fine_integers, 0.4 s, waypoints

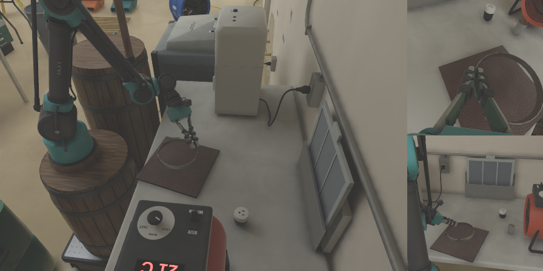R 182 466 75, 59 48 -65, 63 -78 0, 4. Camera 949 622 828, -73 -11 -67, -13 99 -3
18156,46634,7538,-24671,-8751,-11434,399

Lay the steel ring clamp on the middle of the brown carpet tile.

18125,46840,5520,-24677,-8768,-11444,29
